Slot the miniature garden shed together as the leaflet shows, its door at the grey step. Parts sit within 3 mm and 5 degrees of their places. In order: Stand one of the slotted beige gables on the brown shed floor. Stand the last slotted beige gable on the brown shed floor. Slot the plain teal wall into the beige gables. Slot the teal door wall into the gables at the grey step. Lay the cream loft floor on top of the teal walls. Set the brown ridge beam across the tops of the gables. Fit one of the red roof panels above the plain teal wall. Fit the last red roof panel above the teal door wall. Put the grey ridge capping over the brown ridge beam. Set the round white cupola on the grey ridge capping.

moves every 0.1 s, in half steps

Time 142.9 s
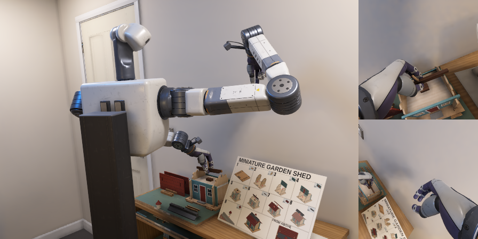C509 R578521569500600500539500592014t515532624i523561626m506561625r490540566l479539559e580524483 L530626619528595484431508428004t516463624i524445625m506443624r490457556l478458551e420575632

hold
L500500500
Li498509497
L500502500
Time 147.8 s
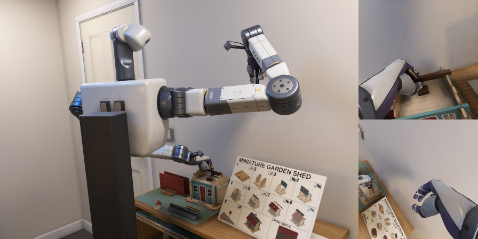C509 R578521569500600500539500592014t515532624i523561626m506561625r490540566l479539559e580524483 L533632620540591508443532424000t516457623i524449625m506448623r490457556l478458551e419587622

L499508502500500502500
hold
hold
hold
L500500502500500500500
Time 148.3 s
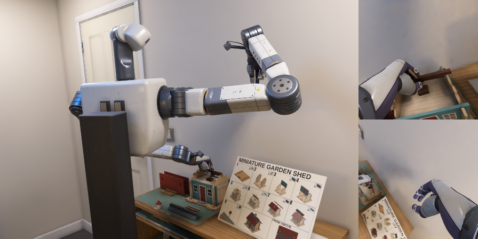C509 R578521569500600500539500592014t515532624i523561626m506561625r490540566l479539559e580524482 L533632621540591509443532425000t516457623i524449625m506448623r490457556l478458551e420586623

hold
L500500500
R500500500 Lt500491496
hold
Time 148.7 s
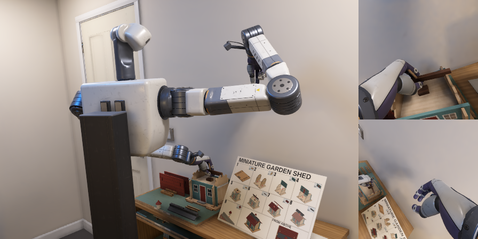C509 R578521569500600500539500592014t515532624i523561626m506561625r490540566l479539559e580524483 L533632621540591509443532425000t516456623i524449625m506448623r490457556l478458551e420586623

hold
Lt501492498i498505498
Lt501497499i499502499m500501500
Lt500501500i500499500m500499500
Lt500503500i500497500m500497500
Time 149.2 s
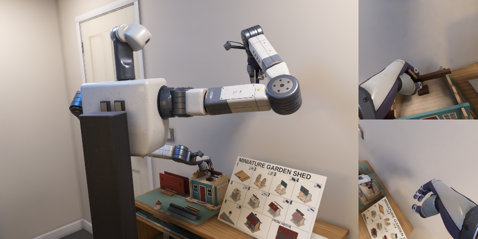C509 R578521569500600500539500592014t515532624i523561626m506561625r490540566l479539559e580524482 L533632621540591509443532425000t515457623i524448625m506448623r490457556l478458551e420586623

Lt500505500i500495500m500495500
Lt500507501i500491500m500493501r500500503l500501501
Lt500507501i500492500m500494502r500502506l500502505
R500500500 Lt500506501m500495502l500501504
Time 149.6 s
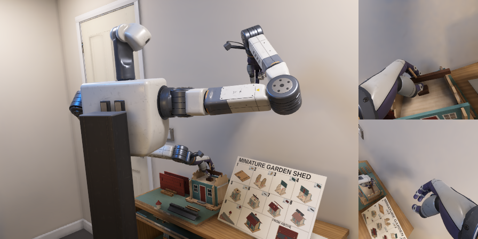C509 R578521569500600500539500592014t515532624i523561626m506561625r490540566l479539559e580524482 L533632621540591509443532425008t515463623i524440625m506441624r490457559l478460552e420586623

Lt500506501r500502508l501501506
L500502500t499506501r500502504
Lt499507501r500501503l501501504
Ll500500502
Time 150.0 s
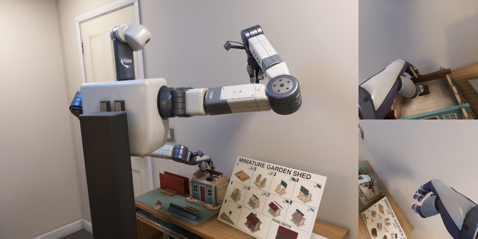C509 R578521569500600500539500592014t515532624i523561626m506561625r490540566l479539559e580524482 L533632621540591509443532425013t515466623i524438625m506438625r490460566l479461559e420586623

Lt499507501
Lt499507502
Lt499507502
Lt499507502
Lt499510501i500497500m500497500
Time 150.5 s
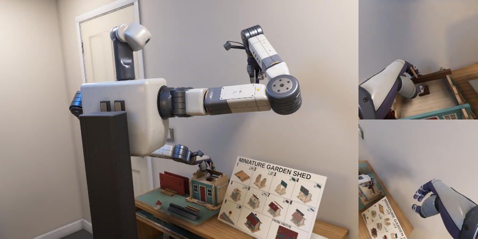C509 R578521569500600500539500592014t515532624i523561626m506561625r490540566l479539559e580524482 L533632621540591509443532425014t515467624i524438625m506438625r490460566l479461559e420586623

L500508500499504504500t499511501
L502508500498508509500t499511501
L502506500499512513500t499511502
L501502498500514515500t498511502
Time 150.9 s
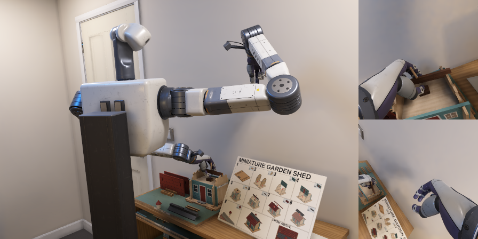C509 R578521569500600500539500592014t515532624i523561626m506561625r490540566l479539559e580524482 L533632621536593506438529427019t516469624i524435625m506436625r490460566l479461559e421584625

L501500498500516516500t498511502
L501500498500518516500
L501500498500518516500
L501500498500518516500
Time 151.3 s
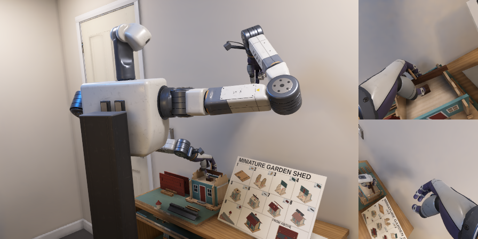C509 R578521569500600500539500592014t515532624i523561626m506561625r490540566l479539559e580524482 L533631620526596503428522435025t515475625i524435625m506435625r490460566l479461559e423579628

L502498500500516515500t499504500
L504496499500514515500t499502500e516466516
L504496499501512512500t501495499
L504494499500510508500t501493499
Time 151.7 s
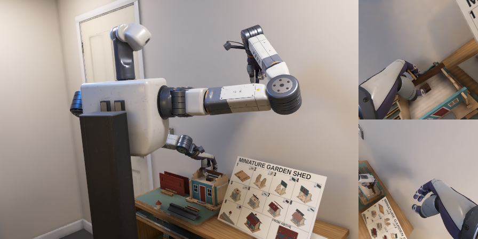C509 R578521569500600500539500592014t515532624i523561626m506561625r490540566l479539559e580524482 L533631620518598501420515442029t514479625i524435625m506435625r490460566l479461559e426573631

L500494500500508506500
L500490500t501496500
L498486499t500498500
L498484499
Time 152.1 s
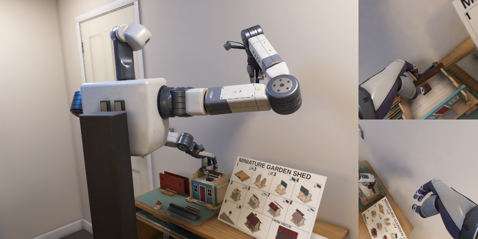C509 R578521569500600500539500592014t515532624i523561626m506561625r490540566l479539559e580524482 L533629620514599501417512445021t515472624i524435625m506435625r490460566l479461559e427570632

L498482500
L498486500
hold
hold
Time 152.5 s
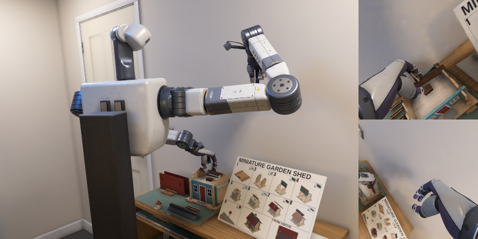C509 R578521569500600500539500592014t515532624i523561626m506561625r490540566l479539559e580524482 L532627620514599501417512445021t515471624i524435625m506435625r490460566l479461559e427569633

L500500500
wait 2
L500500502497500505500
L502502501494500510500
L503500503491500515500
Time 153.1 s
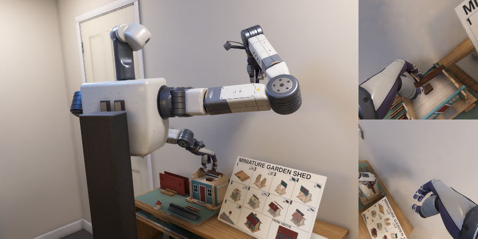C509 R578521569500600500539500592014t515532624i523561626m506561625r490540566l479539559e580524482 L532627620510599498417508445021t515471624i524435625m506435625r490460566l479461559e428568633

L503502503488502517500
L505500503485502522500
L505502503483500523500e535472500
L505502503484500525500
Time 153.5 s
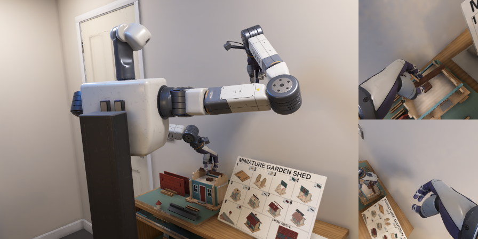C509 R578521569500600500539500592014t515532624i523561626m506561625r490540566l479539559e580524482 L533627620496599488417490446021t515471624i524435625m506435625r490460566l479461559e433564633

L505502505484500525500
L505502503483500523500
L505502503484500520500
L503502503488500517500
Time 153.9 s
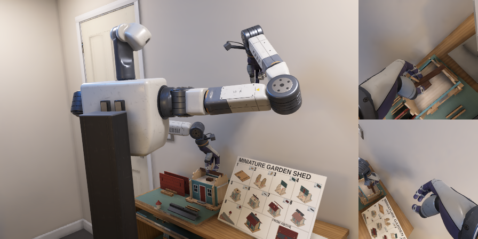C509 R578521569500600500539500592014t515532624i523561626m506561625r490540566l479539559e580524482 L533628620480595478420471448021t515471624i524435625m506435625r490460566l479461559e440561631

L502502501491500515500
L500500502492500510500
L502500500494500508500
L500500502497500505500
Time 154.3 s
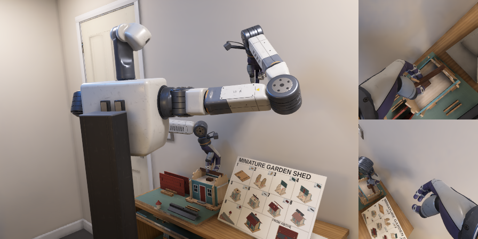C509 R578521569500600500539500592014t515532624i523561626m506561625r490540566l479539559e580524482 L533627620473593473422463450021t515471624i524435625m506435625r490460566l479461559e444560629

hold
L500500500
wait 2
Lt500495500i500505500m500505500
hold
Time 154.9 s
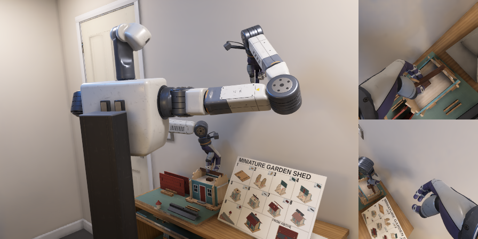C509 R578521569500600500539500592014t515532624i523561626m506561625r490540566l479539559e580524482 L533627620473593473422463450019t515470624i524436625m506436625r490460566l479461559e445560628

Lt500495500i500505500m500505500
Lt500495500i500505500m500505500
Lt500496500i500505500m500505500
Lt500495500i500505500m500505500
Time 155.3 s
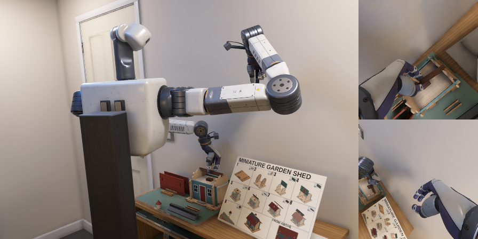C509 R578521569500600500539500592014t515532624i523561626m506561625r490540566l479539559e580524482 L533627620473593473422463450006t515464625i524443626m506443626r490460566l479461559e445560628

Lt500499500i500502500m500501500
Lt501492497i499504498m500503498r500500499l500500499
Lt501485494i498507497m500506496r500500497l500500497
Lt502481492i498509496m500508495l501500497
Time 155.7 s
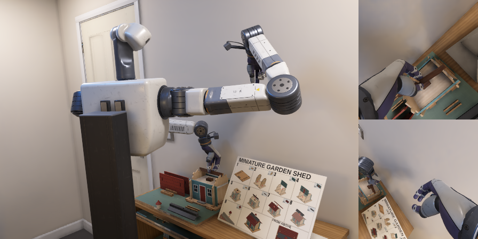C509 R578521569500600500539500592014t515532624i523561626m506561625r490540566l479539559e580524482 L533627620473593473422463450004t515462624i524444625m506444625r490460564l478461557e445560628

Lt502482493r500500497
Lm499509496r500500497l501499498
Ll500500498
Lr500500497l500500498
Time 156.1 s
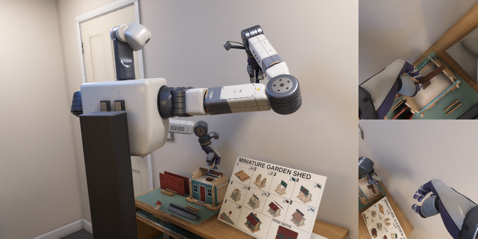C509 R578521569500600500539500592014t515532624i523561626m506561625r490540566l479539559e580524482 L533628620473593473422463449003t515462624i524444625m506444625r490460561l479460555e445560628

Lr500500497l500500498
hold
L500496500m500508496r500499498l500499498
L500490502
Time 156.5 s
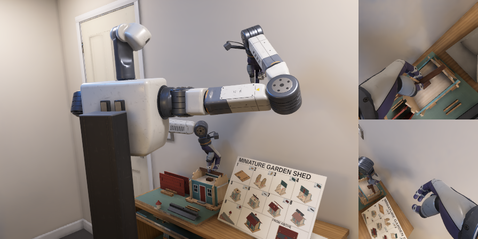C509 R578521569500600500539500592014t515532624i523561626m506561625r490540566l479539559e580524482 L533627620473593473422463450003t515462624i524444625m506444625r490460558l479460552e445560628

L500482502
L500476500r499499499l500499499
L498474499
L497476497
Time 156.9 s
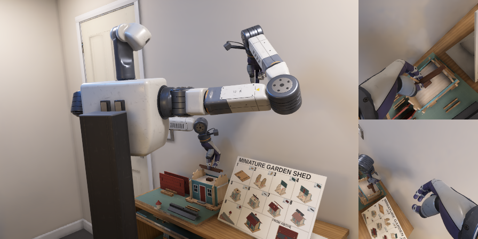C509 R578521569500600500539500592014t515532624i523561626m506561625r490540566l479539559e580524482 L533623620473593473422463449003t515462624i524444625m507444625r490459557l478458551e444558630

L497484497r500499499
L500492498
hold
hold
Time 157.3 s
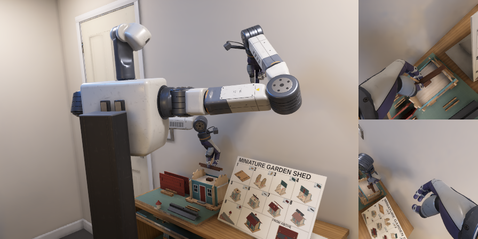C509 R578521569500600500539500592014t515532624i523561626m506561625r490540566l479539559e580524482 L533621620473593473422463449003t515462624i524444625m507444625r490458556l478458551e444557630

L498500500505498497500
L497500497512496491500
L492500494518492483500
L492502492522490480500
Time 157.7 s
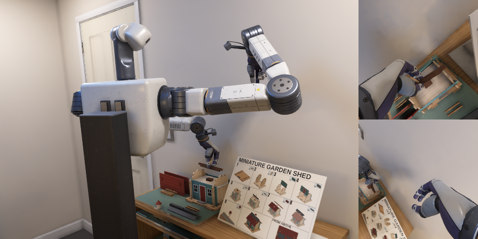C509 R578521569500600500539500592014t515532624i523561626m506561625r490540566l479539559e580524482 L532621620481596481422474444003t515462624i524444625m507444625r490458556l478458551e441558632

L489504490525488477500e467528506
L491506490527488477500e469534501
L491508490525488477500
L494510491523490478500
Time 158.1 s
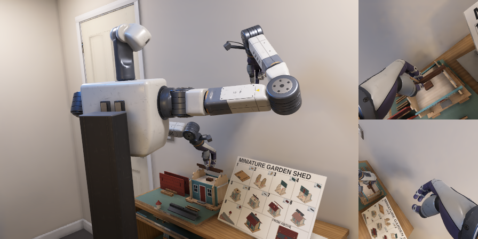C509 R578521569500600500539500592014t515532624i523561626m506561625r490540566l479539559e580524483 L531622618498600497424496435003t515462624i524444625m507444625r490458556l478458551e435563633

L494510493520492483500
L497508495515494486500
L497506497512496489500
L497504497508496492500
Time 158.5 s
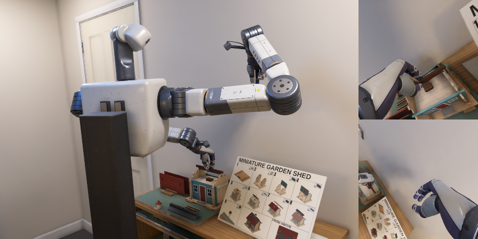C509 R578521569500600500539500592014t515532624i523561626m506561625r490540566l479539559e580524483 L531624618508599507427511432003t515462624i524444625m507444625r490458556l478458551e433567632

hold
hold
hold
L500502502
L500506502499500502500
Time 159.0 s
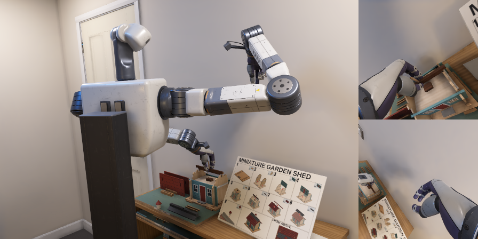C509 R578521569500600500539500592014t515532624i523561626m506561625r490540566l479539559e580524483 L530624618509599508428512432003t515462624i524444625m507444625r490458556l478458551e432568632

L500510500
L502510500
L502512500
L500510500
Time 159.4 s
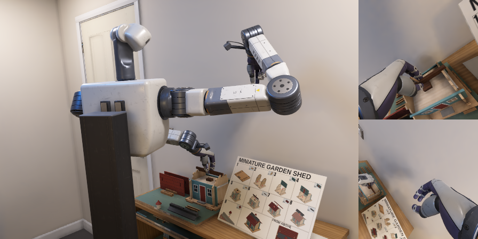C509 R578521569500600500539500592014t515532624i523561626m506561625r490540566l479539559e580524483 L531627618508599508428511432003t515462624i524444625m507444625r490458556l478458551e433569631

L500510500
L500510500
L500512500
L500512498
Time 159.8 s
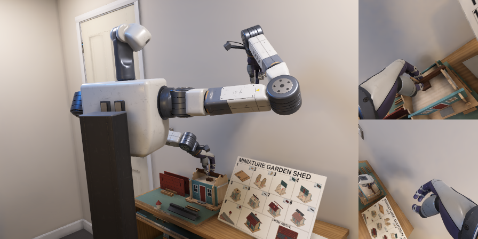C509 R578521569500600500539500592014t515532624i523561626m506561625r490540566l479539559e580524483 L531629618508599508428511432003t515462624i524444625m507444625r490458556l478458551e433570630

L500508498
L500504500
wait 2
L500502500t502487496i498506498m499507497r500499500
Lt501496499i499502499m500502499
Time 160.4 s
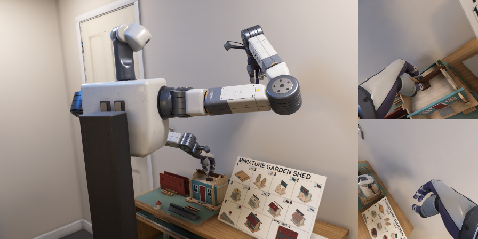C509 R578521569500600500539500592014t515532624i523561626m506561625r490540566l479539559e580524483 L531629618508599508428511432003t515462624i524444625m506444625r490458556l478458551e433570630

Lt500501500i500499500m500499500r500501500
Lt500503500i501497500m500497500r500501500
Lt500503500i500497500m500497500
L500500500
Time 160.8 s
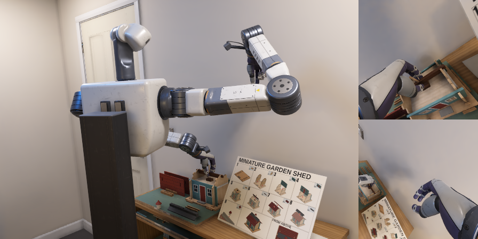C509 R578521569500600500539500592014t515532624i523561626m506561625r490540566l479539559e580524483 L531630618508599508428511432009t515465624i524441625m506441625r490458556l478458551e433571630

Lt500502500i500498500m500498500r500501502l500501501
Lm500498500l500501504
Li500499500r500501506l500501503
L500484500t500501500l501501505e500486506
L500454500r500500503l500500503e501474514
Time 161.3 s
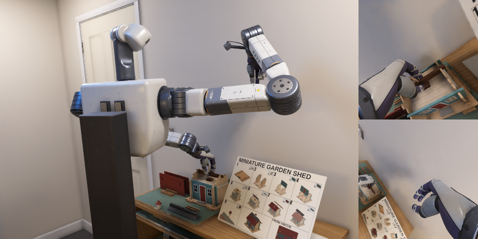C509 R578521569500600500539500592014t515532624i523561626m506561625r490540566l479539559e580524482 L531629618508599508428511432013t515467624i524439625m507439625r490460562l478460555e433570630

L490428509500500502500r500500502l500500503e494460524
L469416524504500507500r500500502e482452533
L442442548506498517500e464452538
L418494566510498522500r500500502l501500501e449468533
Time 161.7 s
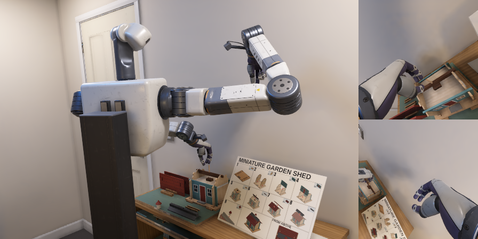C509 R578521569500600500539500592014t515532624i523561626m506561625r490540566l479539559e580524482 L525615622503599510427509432014t515467624i524439625m507439625r490460564l478460558e430561636

L404540578511498526500r500500502e438486526
L405562575511498526500l500501501e440498517
L422570561508498523500l500501501e454508507
L445574543506498517500e471518499
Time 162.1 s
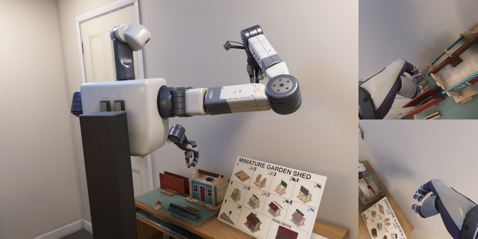C509 R578521569500600500539500592014t515532624i523561626m506561625r490540566l479539559e580524482 L507625637487598517428502431014t515467624i524439625m507439625r490460566l478461559e418560640

L469566524e486522493
L488550509503500503500
L497532503
L500516500
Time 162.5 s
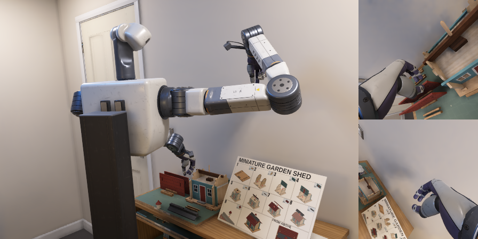C509 R578521569500600500539500592014t515532624i523561626m506561625r490540566l479539559e580524482 L503635640482597519428500431014t515467624i524439625m507439625r490460566l479461560e417564639

hold
hold
hold
L502518500
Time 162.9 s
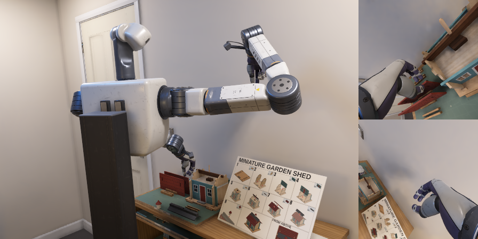C509 R578521569500600500539500592014t515532624i523561626m506561625r490540566l479539559e580524482 L503636641483597519428501431014t515467624i524439625m507439625r490460566l479461560e417564639

L502536500
L500548500
L500544502
L498538500
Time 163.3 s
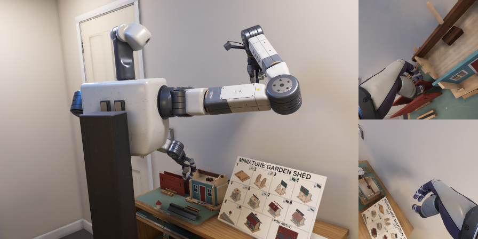C509 R578521569500600500539500592014t515532624i523561626m506561625r490540566l479539559e580524482 L503645641482597519428500431014t515467624i524439625m507439625r490460566l479461560e417569636

L500526500e505506497
L500514498e504500499
hold
hold
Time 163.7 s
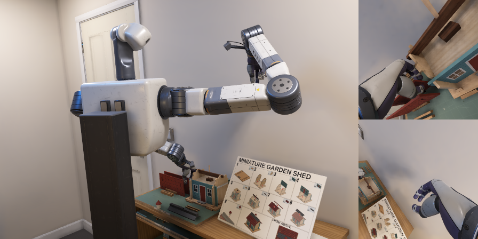C509 R578521569500600500539500592014t515532624i523561626m506561625r490540566l479539559e580524482 L503647641483597519428501431014t515467624i524439625m507439625r490460566l479461560e418569636

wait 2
Lt500496500i500504500m500505500
hold
Lt500496500i500504500m500505500
Lt500496500i500505500m500505500
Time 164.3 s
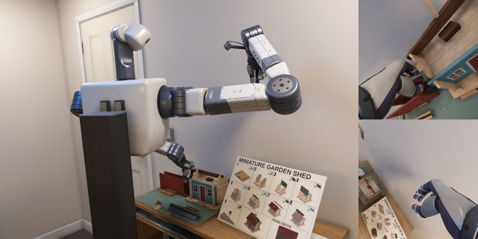C509 R578521569500600500539500592014t515532624i523561626m506561625r490540566l479539559e580524482 L503647641483597519428501431006t515464624i524443625m507443625r490460566l479461560e418569636

Lt500496500m500505500
Lt500500501i500505500m500501500
Lt500497499i499501499m500502499
Lt501492497i499502499m499503498r500500498l500500499
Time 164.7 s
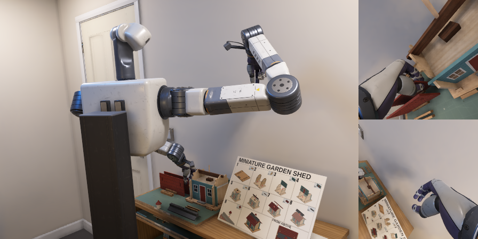C509 R578521569500600500539500592014t515532624i523561626m506561625r490540566l479539559e580524482 L503647640483597519428501431003t515464625i524446626m507446626r490460566l479461560e418569636

Lt501487495i499503498m499505497r500500497l501500497
Li499505498
Lm500506497r500500497l501499497
Lr500500497
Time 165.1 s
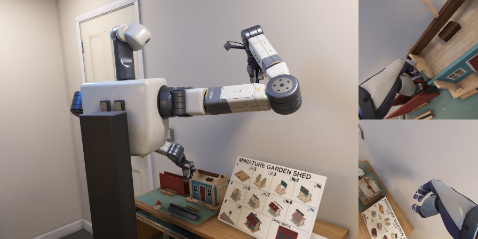C509 R578521569500600500539500592014t515532624i523561626m506561625r490540566l479539559e580524482 L503647641483597519428501431001t515462624i524446625m507446625r490460562l479460556e418569636

Lr500500497l500500498
Lr500500497l500500498
hold
L499496502t501491497m499505498r500499497l500499498
L492476508500500502500t501492498i499504499l500499498
